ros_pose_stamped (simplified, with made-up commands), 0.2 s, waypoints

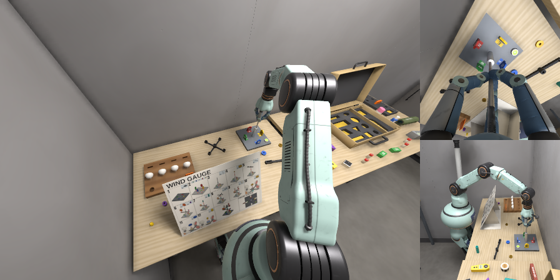R 572 -275 182, 0 0 -100, -98 -22 0, 2, tips 0 -8 146, 10 0 145, -2 9 146. Base. Camera 43 189 771, 60 -17 -78, -27 -96 0
pose: {position: {x: 0.5718, y: -0.2748, z: 0.1824}, orientation: {x: 0.780, y: -0.626, z: -0.001, w: 0.001}}
gripper: {position: 0.0017}
thumb: {thumb_x: 0.0000, thumb_y: -0.0077, thumb_z: 0.1455}
index: {index_x: 0.0097, index_y: -0.0003, index_z: 0.1452}
middle: {middle_x: -0.0022, middle_y: 0.0088, middle_z: 0.1456}
base: {forward: 0.0000, left: 0.0000, turn_left: 0.000}

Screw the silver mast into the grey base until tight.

pose: {position: {x: 0.5723, y: -0.2749, z: 0.1844}, orientation: {x: 0.774, y: -0.634, z: 0.001, w: 0.004}}
gripper: {position: 0.0266}
thumb: {thumb_x: 0.0010, thumb_y: 0.0143, thumb_z: 0.1315}
index: {index_x: -0.0222, index_y: -0.0060, index_z: 0.1228}
middle: {middle_x: 0.0181, middle_y: -0.0193, middle_z: 0.1217}
base: {forward: -0.0002, left: 0.0000, turn_left: 0.000}
